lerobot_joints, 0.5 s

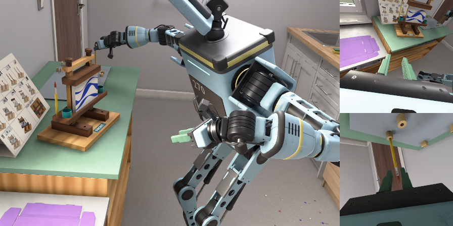R joints 136 103 -122 65 -144 35 -112, 303 -955 138, 30 -81 -50, 94 35 0, 23. L joints 145 104 -114 130 126 -50 -44, 390 313 249, 43 -75 -49, -87 -50 0, 32. Torso joints 427. Base. Camera 830 1068 765, -42 -79 -45, -90 43 8
{"right_j1.pos": 135.6, "right_j2.pos": 102.6, "right_j3.pos": -122.5, "right_j4.pos": 64.6, "right_j5.pos": -144.3, "right_j6.pos": 34.9, "right_j7.pos": -112.2, "right_grip.pos": 21, "left_j1.pos": 145.2, "left_j2.pos": 104.2, "left_j3.pos": -113.5, "left_j4.pos": 129.9, "left_j5.pos": 126.4, "left_j6.pos": -50.4, "left_j7.pos": -44.1, "left_grip.pos": 29, "t1.pos": 427.0, "forward.pos": 0.0, "left.pos": 0.0, "turn_left.pos": 0.0}

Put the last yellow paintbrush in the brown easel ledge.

{"right_j1.pos": 127.1, "right_j2.pos": 95.1, "right_j3.pos": -128.2, "right_j4.pos": 54.3, "right_j5.pos": -140.0, "right_j6.pos": 25.5, "right_j7.pos": -103.7, "right_grip.pos": 21, "left_j1.pos": 145.0, "left_j2.pos": 104.1, "left_j3.pos": -114.0, "left_j4.pos": 129.9, "left_j5.pos": 126.4, "left_j6.pos": -50.1, "left_j7.pos": -44.4, "left_grip.pos": 29, "t1.pos": 428.3, "forward.pos": 0.0, "left.pos": -0.1, "turn_left.pos": 0.0}
